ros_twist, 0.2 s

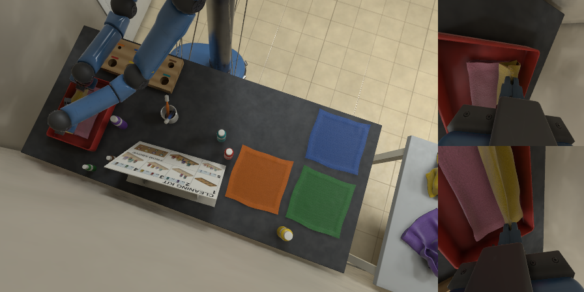R 603 126 89, 34 -32 -88, 65 -60 47, 4. L 738 271 89, 34 -32 -89, 65 -60 46, 5. Base. Camera 234 805 1188, -7 -16 -98, -92 40 0

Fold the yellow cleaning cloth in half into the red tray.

right_twist: {linear: {x: -0.070, y: 0.065, z: -0.084}, angular: {x: 0.06, y: 0.06, z: 0.01}}
right_gripper: {position: 0.000}
left_twist: {linear: {x: -0.070, y: 0.066, z: -0.082}, angular: {x: 0.05, y: 0.05, z: -0.01}}
left_gripper: {position: 0.000}
cmd_vel: {linear: {x: 0.000, y: 0.000}, angular: {z: 0.00}}
